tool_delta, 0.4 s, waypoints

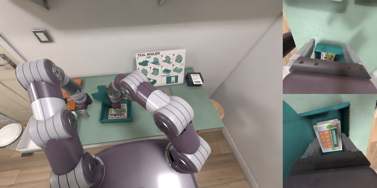R -156 740 405, 1 100 0, 5 0 -100, 71. L -359 717 386, 0 100 0, -4 0 100, 94. Base. Head -10 54. Camera 841, 0 81 58, 100 0 0

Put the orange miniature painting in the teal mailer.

R474494562500499500490 L500500500500500500500 B500500500
